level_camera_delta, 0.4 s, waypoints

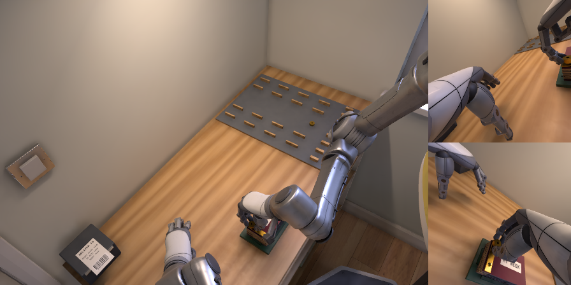R 36 874 451, 0 100 1, -72 0 69, 13, tips 16 36 134, 26 65 135, 7 64 135, -11 47 60. L -144 889 400, 6 94 33, 24 31 -92, 104, tips 9 10 133, 25 -112 135, 6 -113 135, -11 -113 131. Base. Camera 956, -6 75 66, 100 9 0

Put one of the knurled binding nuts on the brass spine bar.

R499495501499430500506t500497500i500503500m500504500r500499500 L500500501500500500500 B500500500
